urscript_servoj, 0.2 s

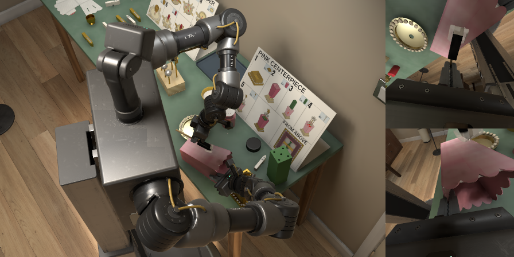R joints 57 -1 -129 71 -9 23 -139, 280 124 46, -48 67 -57, 82 58 0, 2. L joints 79 25 -123 129 -68 -9 -19, 240 233 166, -36 12 -92, -48 -87 7, 3. Torso joints 926. Base. Camera 91 -679 1565, 9 56 -82, 97 -24 -6
servoj([0.9962, -0.0179, -2.2580, 1.2440, -0.1514, 0.4034, -2.4178]) # right
rq_move(251) # right
servoj([1.3753, 0.4390, -2.1551, 2.2494, -1.1936, -0.1579, -0.3265]) # left
rq_move(247) # left
set_torso([0.926])
set_base([0.000, 0.000, 0.0000])

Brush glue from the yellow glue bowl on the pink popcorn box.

servoj([0.9952, -0.0174, -2.2578, 1.2414, -0.1511, 0.4080, -2.4176]) # right
rq_move(254) # right
servoj([1.3077, 0.5102, -2.1897, 2.3313, -1.2077, -0.2791, -0.3123]) # left
rq_move(254) # left
set_base([0.000, 0.000, 0.0001])
